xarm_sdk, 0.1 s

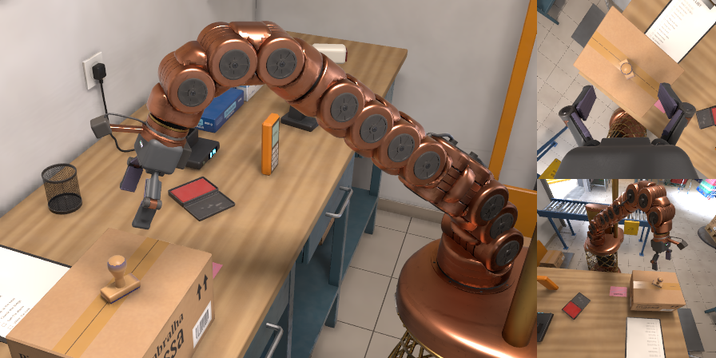R 580 481 336, 32 30 -90, 68 -74 -1, 96. Camera 102 1140 910, 30 -78 -55, -93 -37 2
arm.set_servo_cartesian([580.2, 481.1, 336.1, -179.5, -26.0, 42.3])
arm.set_gripper_position(849)

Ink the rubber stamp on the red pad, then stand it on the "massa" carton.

arm.set_servo_cartesian([579.1, 480.4, 339.9, -179.5, -25.8, 42.3])
